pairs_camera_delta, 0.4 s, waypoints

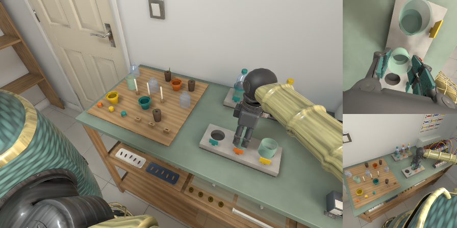R 261 80 690, 6 71 70, -47 64 -61, 51. Camera 627, -5 -71 -70

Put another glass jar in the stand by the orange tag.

position x=+0 y=+0 z=+0 rotation rx=+0.0 ry=-0.4 rz=+0.3 grip=+10
